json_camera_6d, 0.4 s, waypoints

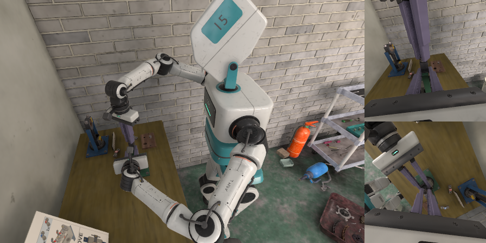R -240 82 847, 2 77 63, -89 -27 35, 13. L -238 132 880, -23 -27 94, 97 -17 19, 23. Base. Camera 1648, -2 -79 -61
{"right": {"position": [-0.240, 0.082, 0.847], "rotation": [-0.446, 0.573, -0.687, -0.895, -0.273, 0.354], "gripper": 0.013}, "left": {"position": [-0.238, 0.132, 0.880], "rotation": [-0.107, -0.948, -0.299, 0.968, -0.168, 0.186], "gripper": 0.023}, "base": [0.000, 0.000, 0.000]}

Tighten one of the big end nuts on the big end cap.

{"right": {"position": [-0.240, 0.083, 0.848], "rotation": [-0.969, 0.164, -0.185, -0.247, -0.613, 0.750], "gripper": 0.000}, "left": {"position": [-0.238, 0.132, 0.881], "rotation": [-0.113, -0.948, -0.299, 0.968, -0.173, 0.182], "gripper": 0.000}, "base": [0.000, 0.000, 0.000]}
